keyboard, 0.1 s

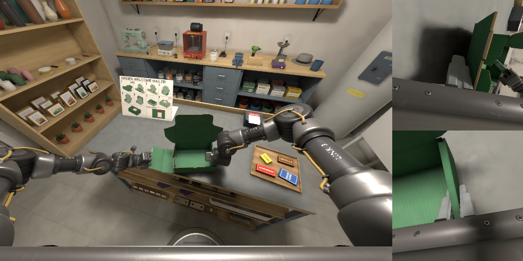R 98 671 418, -5 84 54, 100 4 4, 9. L -212 674 397, 72 57 39, 61 -79 2, 0. Base. Head 0 47. Camera 703, 0 73 68, 100 0 0

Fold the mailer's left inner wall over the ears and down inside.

R> x9 L> d4 r7
